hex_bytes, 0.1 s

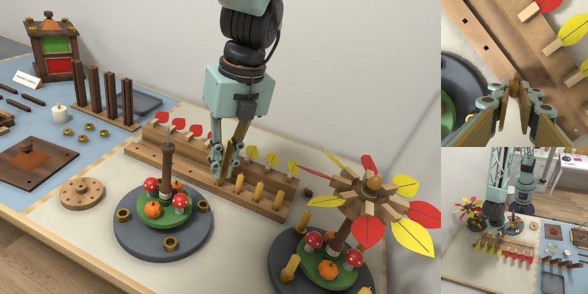R 70 438 532, 0 100 0, 94 0 34, 15. Camera 512, 9 58 81, 99 -15 0

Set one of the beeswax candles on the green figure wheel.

80180178D800800800F36
